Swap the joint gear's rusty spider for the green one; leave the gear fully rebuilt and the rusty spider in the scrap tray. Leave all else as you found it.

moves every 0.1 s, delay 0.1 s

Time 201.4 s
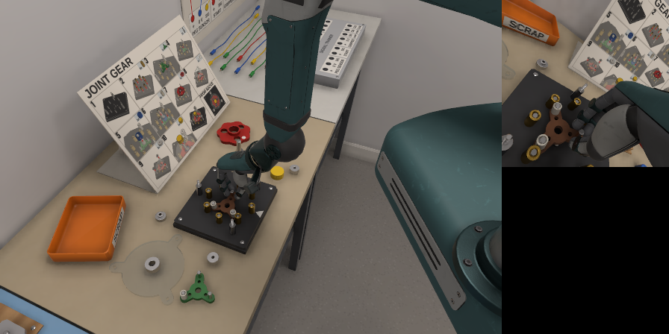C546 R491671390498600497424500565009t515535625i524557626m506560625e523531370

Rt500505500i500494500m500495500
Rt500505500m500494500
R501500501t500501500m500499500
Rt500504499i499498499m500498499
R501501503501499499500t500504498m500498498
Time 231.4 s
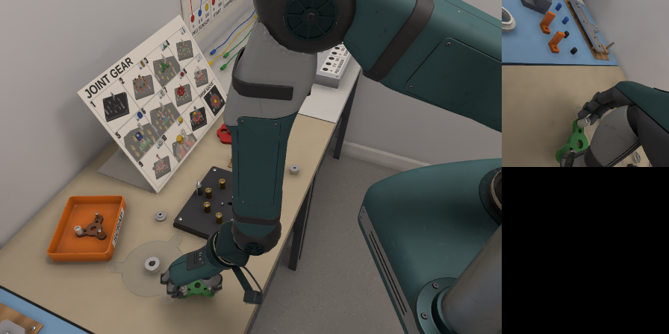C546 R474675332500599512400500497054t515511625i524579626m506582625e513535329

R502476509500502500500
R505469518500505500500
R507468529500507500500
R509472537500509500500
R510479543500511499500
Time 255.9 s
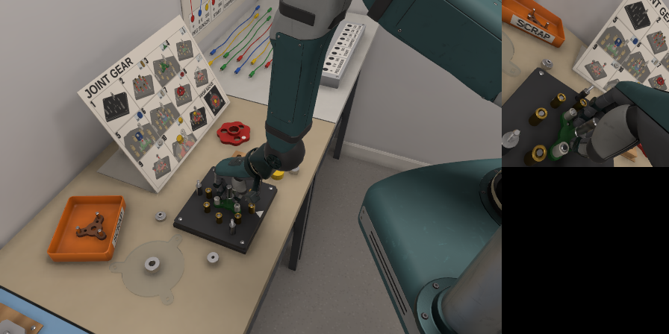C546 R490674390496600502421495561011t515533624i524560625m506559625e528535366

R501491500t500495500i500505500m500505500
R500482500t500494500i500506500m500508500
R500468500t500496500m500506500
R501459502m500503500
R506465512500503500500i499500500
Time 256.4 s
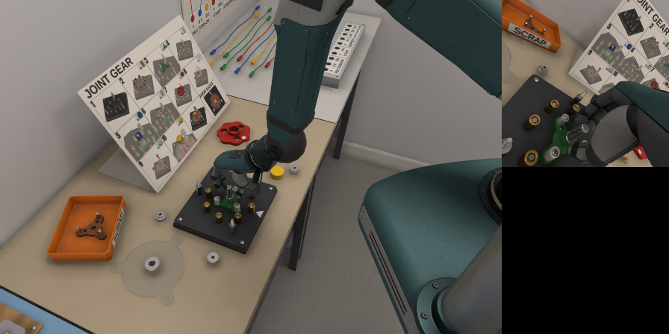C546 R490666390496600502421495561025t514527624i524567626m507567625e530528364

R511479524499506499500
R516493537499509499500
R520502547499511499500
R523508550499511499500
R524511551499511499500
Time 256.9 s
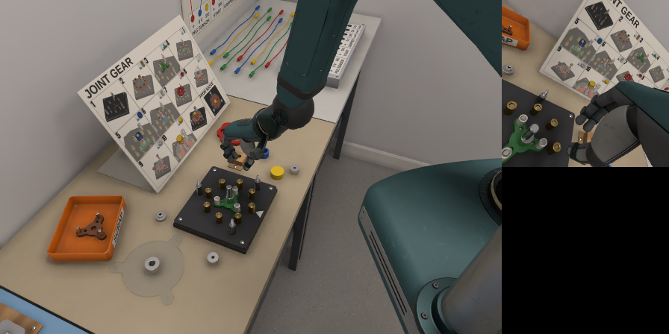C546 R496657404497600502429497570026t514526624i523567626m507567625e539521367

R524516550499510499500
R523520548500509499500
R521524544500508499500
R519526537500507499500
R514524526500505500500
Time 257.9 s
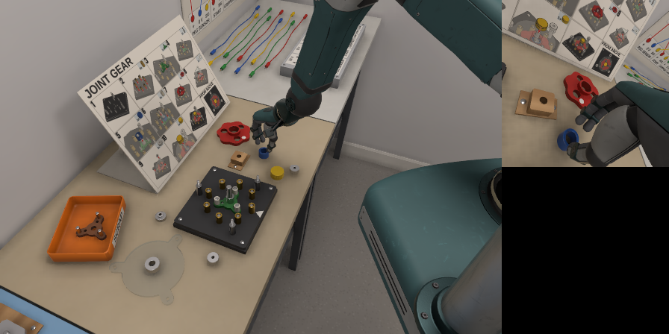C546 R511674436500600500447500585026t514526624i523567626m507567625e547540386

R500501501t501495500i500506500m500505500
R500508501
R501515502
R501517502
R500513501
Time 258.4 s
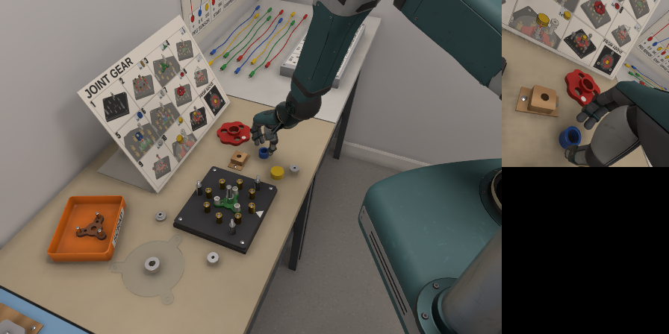C546 R512678436500600500447500585035t515522624i523573626m507572625e547543387

R500508499
R500502500
hold
hold
Rt500505500i500494500m500494500
Rt500501500i500499500m500499500
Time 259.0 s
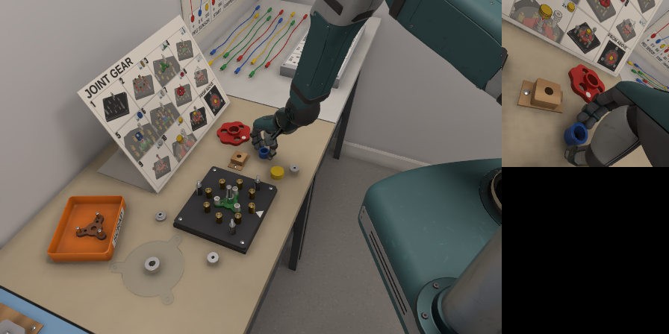C546 R512681436500600500447500585036t515521624i524573626m507572625e546546388

Rt500506499i500497499m500497499
Rt500503500i500494500m500495500
Ri500495500m500496500
Rt500502501i500496500m500496500
R501499500t499500500i500499500m499500500
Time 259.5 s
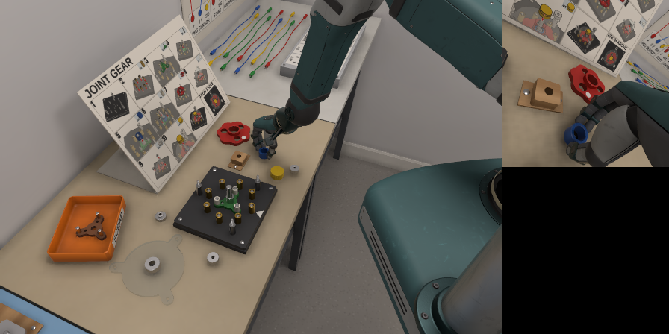C546 R512681436500600500447500585025t515526624i524566626m507566625e546546388

R501493500t500504499i500497499m500499499
R500485499
R497476493500499500500t501506499i500496499m500497500
R493469485500497500500t501506499i499496499m500497500
R488466474500495500500t501507498i499495499
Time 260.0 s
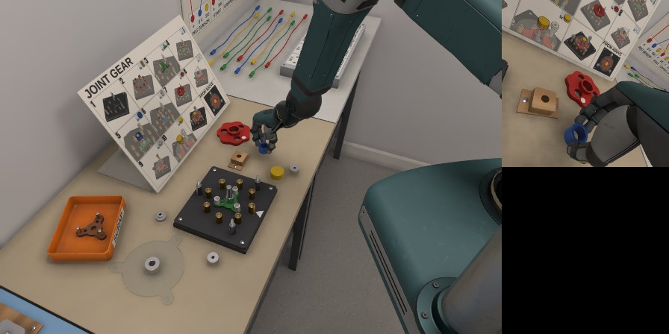C546 R511674434500600500446500584023t515527624i524566625m507564625e547540387

R484468464499493500500t501509498m500497499
R481472458499492500500t501510498i499494499m500496499
R480476456500491500500t501511497i499493498m499495498
R478481454500490500500
R478485452499489499500t502512497i499492498m500494498
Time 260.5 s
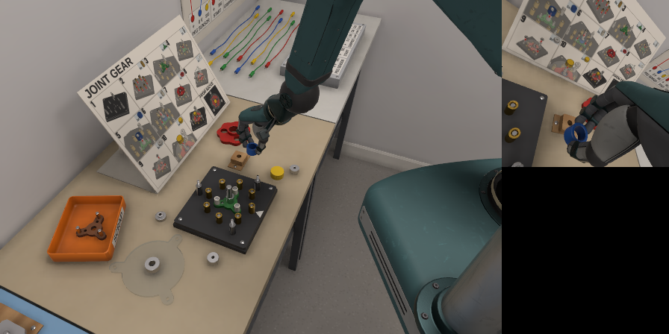C546 R502659415500600501435499576021t515528624i524565625m506563625e544524375

R477489451499489499500
R478492452500489500500
R481498459500490500500
R485504468499492500500
R490510481499496500500
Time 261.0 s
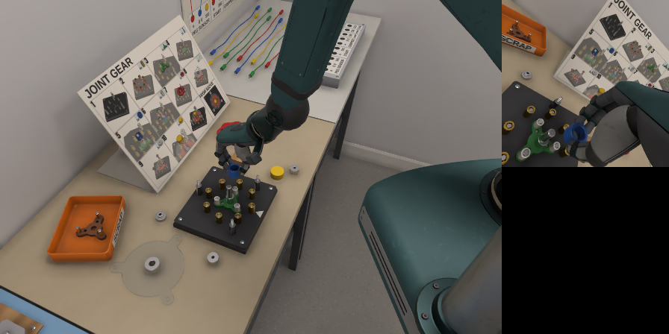C546 R492655393500600501421500562021t516528624i524565625m507563625e538518362

R495512491t500509498i499494499m500497499
R498508497
hold
R500500499t501509498
hold
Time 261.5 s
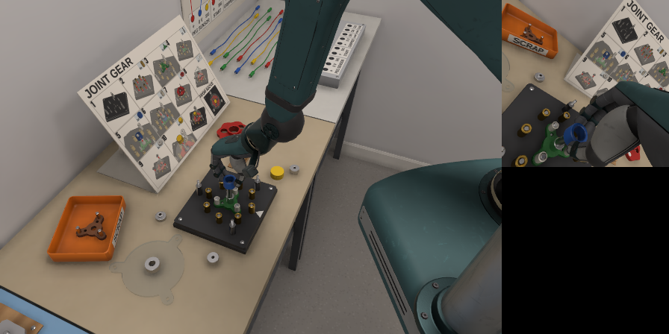C546 R490658389500600500420500560021t515527624i524565626m507563625e534521361

hold
R500501501
R499503501
R499506501
R500510500
R501515501
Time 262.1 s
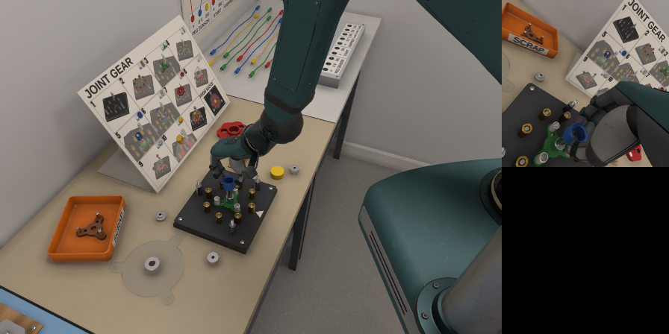C546 R489660390500600500420500560021t515527624i524565626m507563625e533522361

R501518501
R501517501
R501514501
R500510501
R500507500
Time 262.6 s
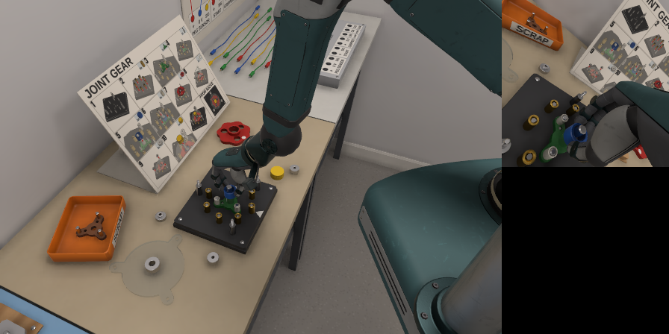C546 R490668390500600500420500560021t515527624i524565626m507563625e530529364

hold
hold
hold
R500505500
R500510500
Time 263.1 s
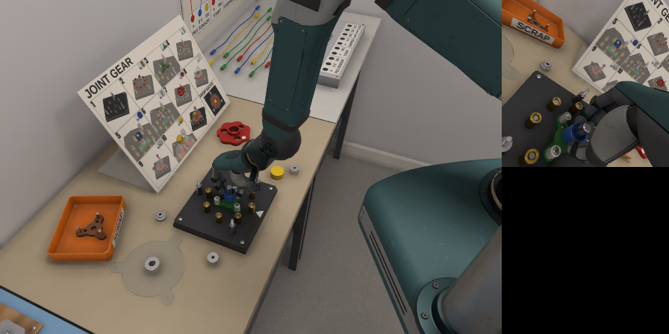C546 R490670390500600500420500560021t516527624i524565626m507563625e529531365

R500510500
R500507500
R501504500
hold
Rt502511498i499494498m499496498
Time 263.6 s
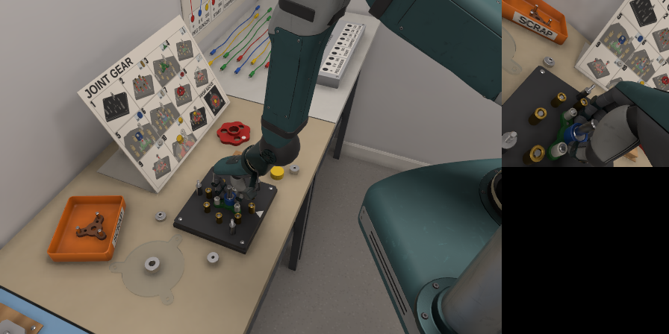C546 R490674390500600500420500560021t515527624i524565626m507563625e528534366

R500501500t502512497i499493498
Rt502510498i499495499
R500500500t500503499i500498500m500499500
Rt500499500i500501500m501502500
R500499500t500497500i500503500m501504500
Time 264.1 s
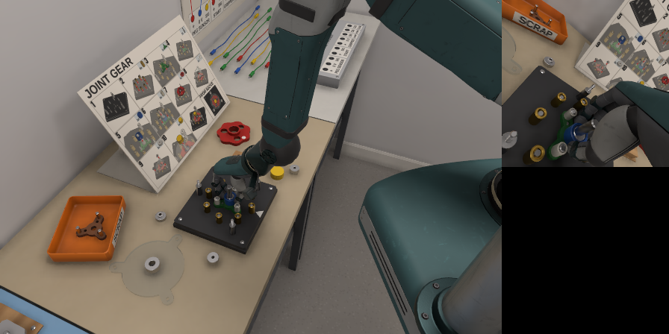C546 R490674390500600500420500560022t516527624i524565626m506563624e528534366

R501498500t500495500i500505500m501505500
R501492500t500493500i500509500m500509501
R500483500t500497500i500506500m500506501
R500470500i500502499
R500462502
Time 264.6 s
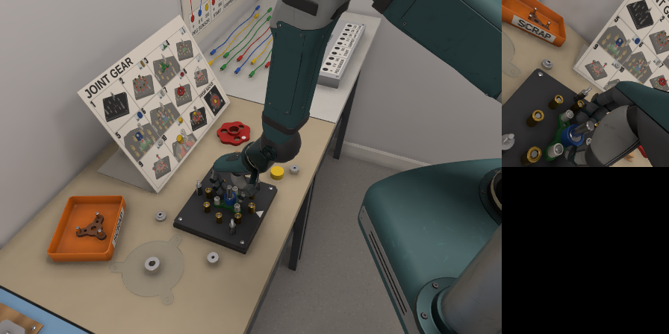C546 R490670390500600500420500560037t515520624i524574626m507572625e529531365

R500466511500502500500
R500477522500504500500
R500489536500505499500
R500496547501506499500
R500501552501507499500
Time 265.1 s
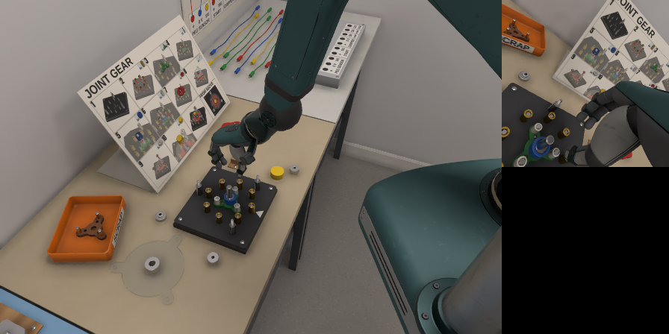C546 R490656398501600500423500564036t516521624i524573625m507572625e537521364

R501504552501507500500
R501507552501507500500
R502509552501506499500
R502510552501505499500
R502512552501505500500
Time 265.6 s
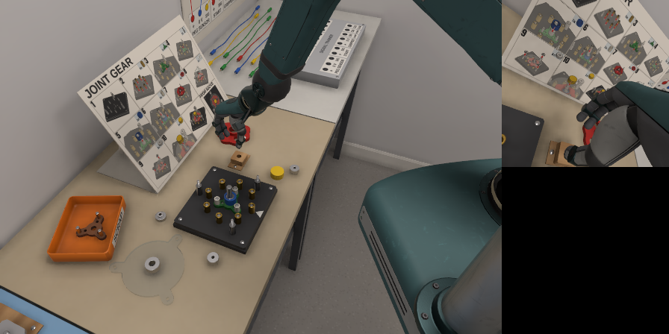C546 R490659425502600501431501573036t516521624i524573625m507572625e540529375

R501514551501505500500
R501517549501504500500
R501520544501504500500
R502522538501503500500
R501521527501502500500
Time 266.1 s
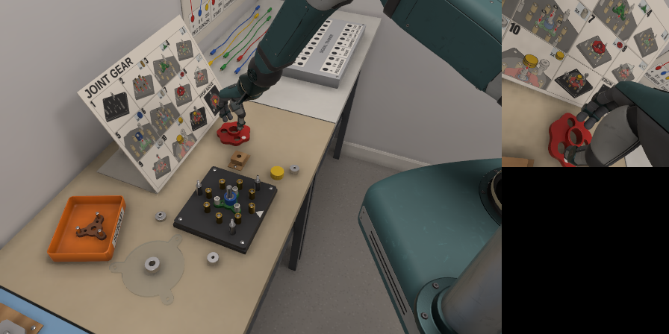C546 R491667451503600501438501578036t516521624i524573625m507572625e542545385

R501518517
R501511508
hold
R500500500
hold
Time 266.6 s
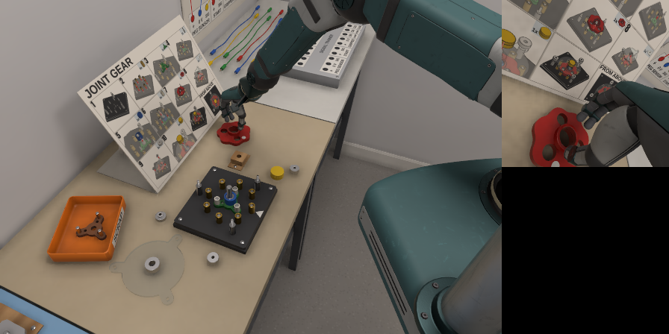C546 R491674459504600502439501579036t516521624i524573625m507572625e543556389

hold
hold
R500507499t500496500i500504500m500504500
R500514498
R500516498
R500512499
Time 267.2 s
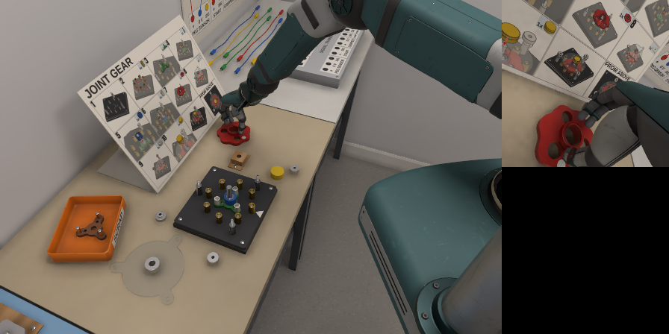C546 R491678459504600502439500579043t515518624i524576625m507576625e542558389

R500507500
hold
hold
Rt500507500i499495501m500494500
Rt500504500i499500501m499498500
Rt501515498i499493499m499493498
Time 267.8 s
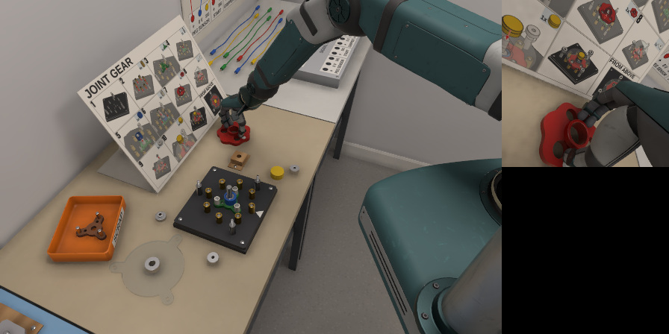C546 R491680459503600502439500579041t515519624i524576625m507575625e542561389

R501501499500500500500t502525493i499486497m499488496
R501501500t502530490i499484496m500486495
Rt502527491
R500500500499501500500t502528490i498485496m500486495
R500500500498503502500
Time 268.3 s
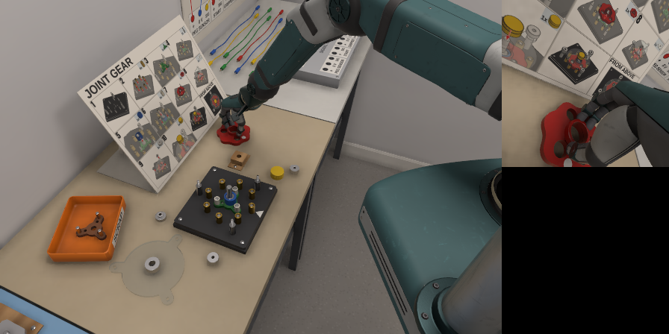C546 R491680458503600503439500579029t516526624i524572625m506570624e542561389

R501498501498505503500
R501495501498504502500
R500491500
R500485498
R500480495
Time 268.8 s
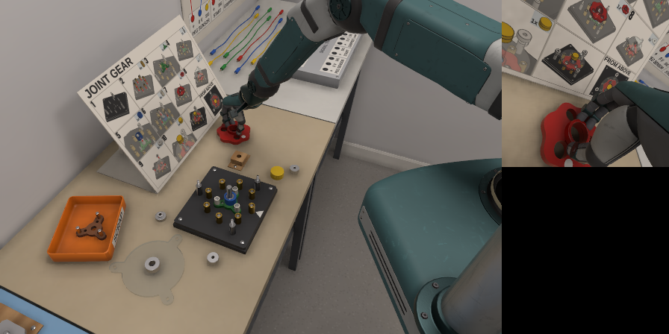C546 R491679458500600500444501583029t515526624i524571625m506570624e542559389

R500474484500498500500
R500470472500497500500
R500470461500496500500
R501473454500495500500
R500477450500494500500
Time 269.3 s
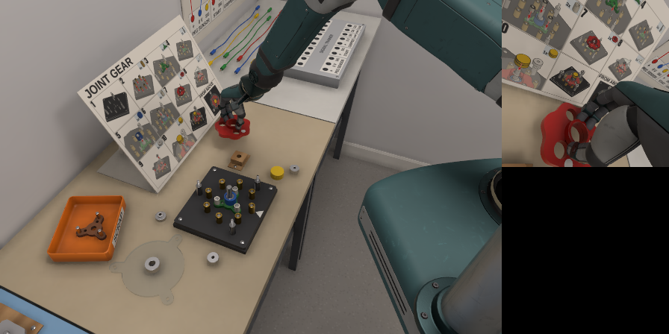C546 R491666448500600500441500581029t515526624i524571625m506570624e542543384

R500480449499494500500
R500484447499494499500
R500486446499493500500t504528490
R499488446500492500500
R499490445500492500500
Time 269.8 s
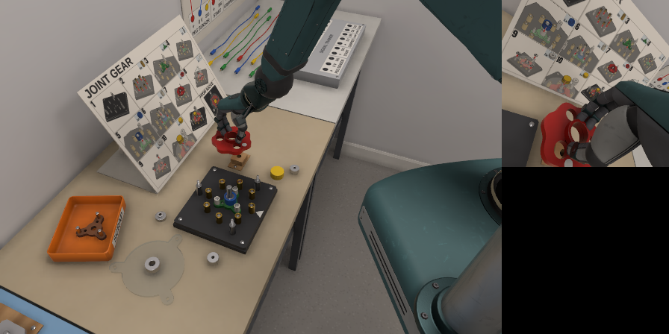C546 R491656421500600500432500574029t515526624i524571625m506570624e541525373

R499493444499491499500
R499497446499491499500
R499505454499492500500
R499513464499494500500
R499523479
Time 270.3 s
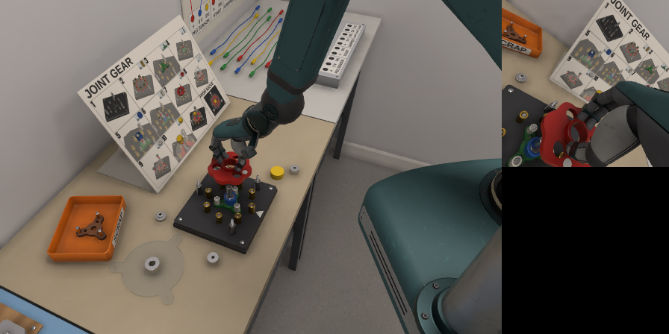C546 R490654395500600501422500562029t516526624i524572625m506570624e537518362

R499527492
R499524498
R499517499
R500508499
hold
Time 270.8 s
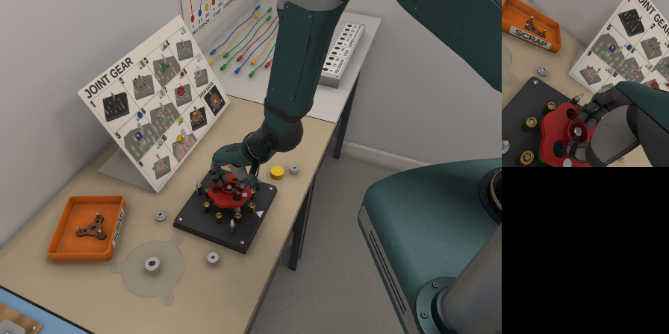C546 R490665390500600500420500560029t516526624i524572625m506570624e531527363

hold
hold
R500501501501498500500
R500503501502497499500
R500506500
R500507500
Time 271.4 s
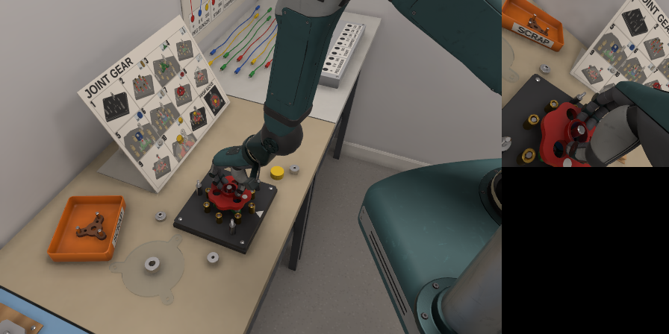C546 R490667390501600501419500559029t516526624i524572625m506570624e531528364

R501505500
hold
hold
hold
hold
R500504500
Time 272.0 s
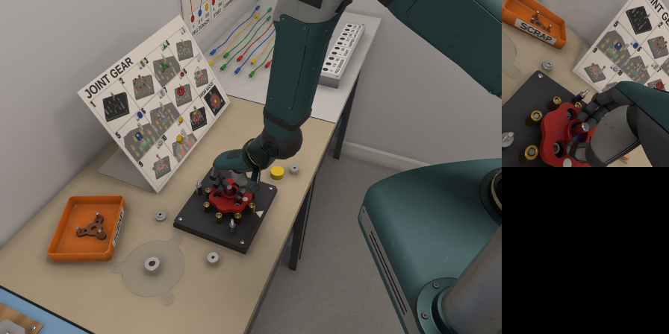C546 R490669390501600501419500558029t516526624i524572625m506570624e530530364

R500509500
R500510500
R500508500
hold
hold
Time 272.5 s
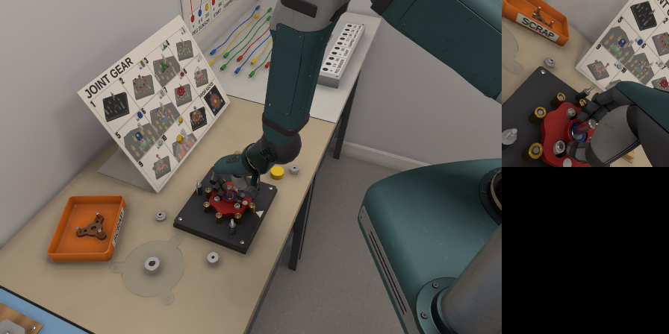C546 R490673390501600501419500558029t516526624i524572625m506570624e528533365

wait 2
Rt501515496i499492499m500493498
Rt499500500i500499500m500499500
R500499500t500498500i500502500m500502500
R500498500t500496500i500504500m500504500
R500492499t500493500i500506500m500506500
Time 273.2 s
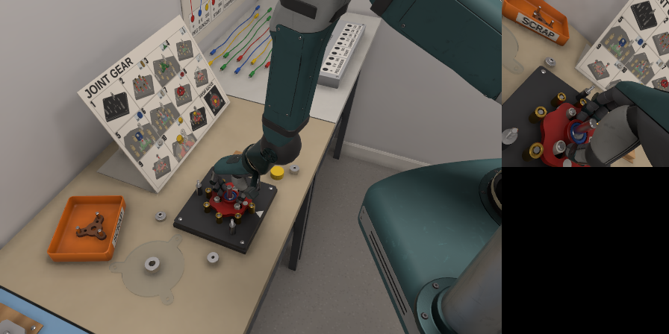C546 R490673390501600501419500558034t516523624i524573625m506572625e528533365

R500483499t499493500m500505500
R500471500t499496500i499500500m500502500
R499464499500499500500
R493468492500497500500
R484479483500494500500
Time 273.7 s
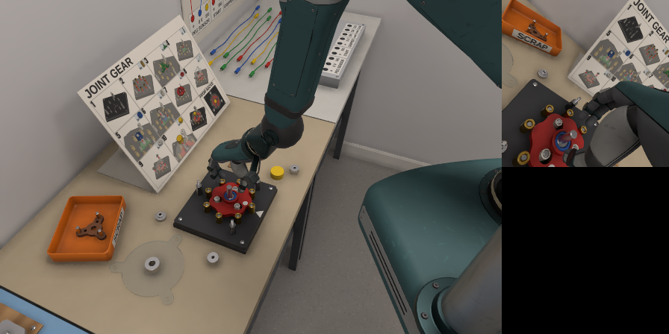C546 R490660389501600502418500557044t515517624i524576625m506577625e532524362

R474491474500491499500
R466499467500489500500
R464504463500489500500
R464507462500489500500
R464510463500489500500
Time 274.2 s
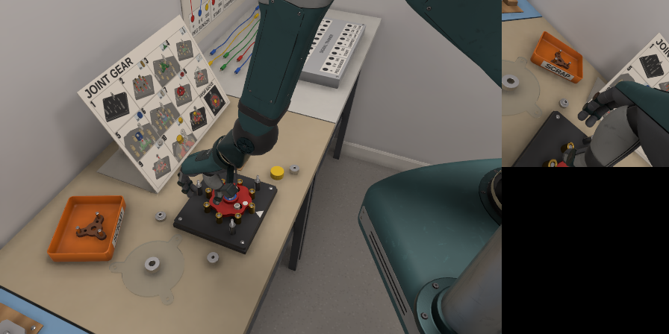C546 R474657375501600502409500542044t515517624i523576625m506577625e528521352

R464513463500489500500
R464516463500490500500
R466518464500491501500
R470521468500492501500
R475523473500493501500
